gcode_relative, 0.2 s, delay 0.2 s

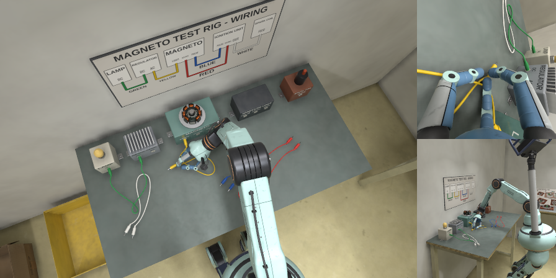R 478 107 840, -9 80 -59, 83 39 40, 10, tips 0 -14 144, 11 6 144, -10 7 144. Base. Camera 179 115 2003, 29 -13 -95, -38 -93 1

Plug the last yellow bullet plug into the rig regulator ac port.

G91 G1 X-0.9 Y-1.6 Z13.7 A-0.6 B-0.1 C-7.5 S11.4
M100 (thumb) 0.0 0.1 2.0
M100 (index) 0.3 0.1 2.2
M100 (middle) -5.7 3.9 2.5
